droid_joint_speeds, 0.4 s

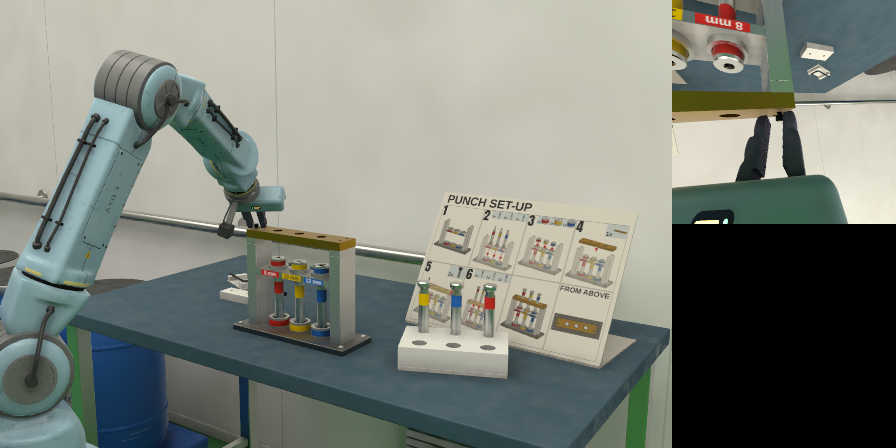R joints 24 23 40 101 -15 25 -19, 638 104 227, 59 28 -75, -47 88 -3, 16. Torso joints 376. Base. Camera -463 -901 497, 80 58 -18, 59 -81 0

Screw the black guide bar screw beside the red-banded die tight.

[-0.03, -0.01, -0.01, 0.00, 0.00, 0.00, 0.02, 0.78, 0.000, 0.000, 0.000, 0.000]
